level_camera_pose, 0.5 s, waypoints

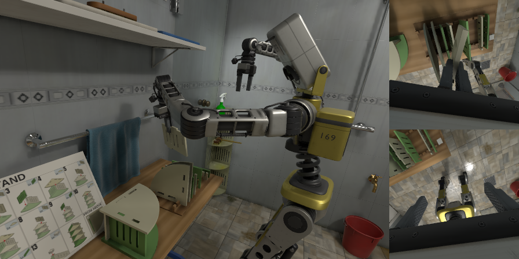R 257 81 1074, 0 100 0, 61 0 79, 110. L -86 273 892, 16 98 15, 75 -22 63, 7. Base. Camera 602, 2 28 96, 100 -8 0
R564520519500600500561500579110 L478568473516598515575478563007 B500500500

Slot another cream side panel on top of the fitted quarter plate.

R564520518 L460568443511599512599488508000
